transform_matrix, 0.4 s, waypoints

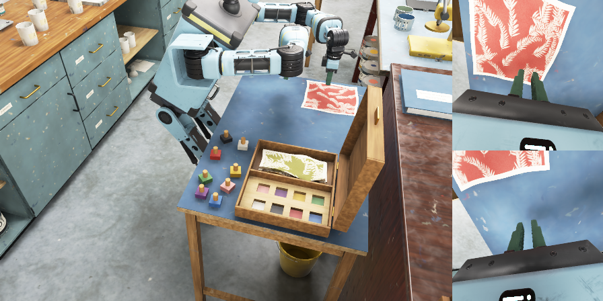R 355 118 114, 0 1 -100, 5 -100 -1, 16. L 546 123 114, 0 1 -100, 5 -100 -1, 16. Base. Camera 515 -1387 996, -21 71 -67, 96 29 0
right matrix: 0.999 0.050 0.002 0.355 0.050 -0.999 0.005 0.118 0.002 -0.005 -1.000 0.114; gripper: 0.016
left matrix: 0.999 0.046 0.004 0.546 0.046 -0.999 0.008 0.123 0.004 -0.008 -1.000 0.114; gripper: 0.016
base: 0.000 0.000 0.000

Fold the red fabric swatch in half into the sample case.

right matrix: 0.999 0.050 0.002 0.355 0.050 -0.999 0.005 0.118 0.002 -0.005 -1.000 0.113
left matrix: 0.999 0.045 0.003 0.546 0.045 -0.999 0.007 0.123 0.003 -0.007 -1.000 0.114
base: 0.004 -0.005 0.059
